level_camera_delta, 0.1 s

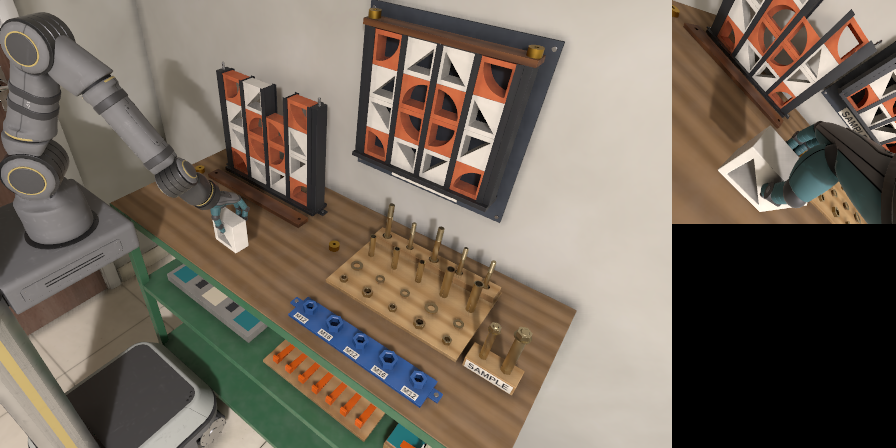R -223 675 820, 6 100 -1, 66 -3 75, 34, tips 13 15 104, 17 62 105, 4 62 105. Base. Camera 1599, 3 63 78, 100 -4 0

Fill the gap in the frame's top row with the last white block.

R527445528499499498485t502523494i500484496m500491498 B500500500
